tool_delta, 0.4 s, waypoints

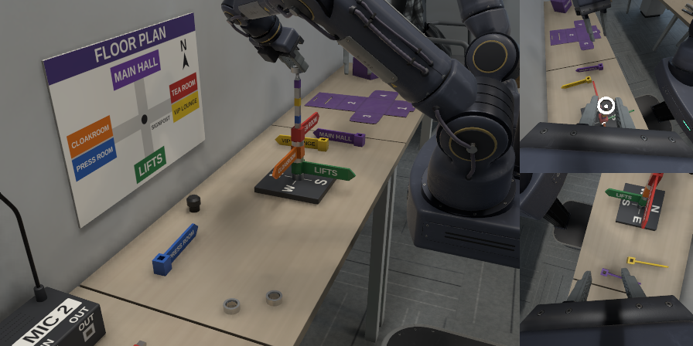R 258 401 1436, -4 92 -38, -99 0 11, 52. L 74 318 1202, 51 71 49, 69 0 -72, 28. Base. Camera 1381, -2 44 90, 100 4 0

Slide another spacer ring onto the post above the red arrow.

R500500500 L451500550500500500472 B500500500
